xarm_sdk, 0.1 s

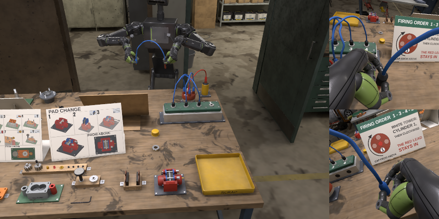R 496 -112 247, 23 76 -62, 95 -30 -1, 4, tips 18 32 107, 18 58 109, 6 45 63, -11 43 56, -22 41 51. L 549 109 278, 27 -65 -71, -92 -38 0, 7, tips 17 -31 106, 19 -62 108, 6 -45 62, -10 -43 56, -22 -42 51. Base. Camera 2406 413 1106, -82 -13 -55, -16 99 0
right.set_servo_cartesian([496.0, -111.5, 247.4, -178.6, -52.0, 71.6])
right.set_gripper_position(40)
right.move_thumb(17.6, 32.0, 107.0)
right.move_index(18.2, 58.1, 108.8)
right.move_middle(6.4, 44.8, 62.6)
right.move_ring(-10.5, 42.8, 56.1)
right.move_little(-22.0, 41.4, 51.0)
left.set_servo_cartesian([548.8, 109.1, 278.5, -179.9, -44.9, -67.6])
left.set_gripper_position(60)
left.move_thumb(16.7, -31.4, 106.4)
left.move_index(18.8, -61.5, 107.7)
left.move_middle(6.5, -44.9, 62.5)
left.move_ring(-9.7, -43.1, 55.6)
left.move_little(-22.0, -41.8, 50.5)
base.move(0.0, 0.0, 0.0)

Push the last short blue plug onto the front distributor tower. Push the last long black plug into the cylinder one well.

right.set_servo_cartesian([495.5, -111.2, 247.8, -178.7, -52.0, 71.6])
right.set_gripper_position(0)
right.move_thumb(17.4, 35.8, 104.0)
right.move_index(19.9, 48.6, 103.4)
right.move_middle(6.4, 44.8, 62.5)
right.move_ring(-10.8, 43.1, 56.0)
right.move_little(-21.4, 40.9, 51.9)
left.set_servo_cartesian([548.2, 109.2, 278.9, -179.9, -45.0, -67.6])
left.set_gripper_position(0)
left.move_thumb(16.8, -34.8, 104.8)
left.move_index(19.1, -54.1, 103.8)
left.move_middle(6.5, -45.0, 62.4)
left.move_ring(-9.8, -43.3, 55.5)
left.move_little(-21.3, -41.0, 51.2)
base.move(-0.3, 57.4, -4.1)
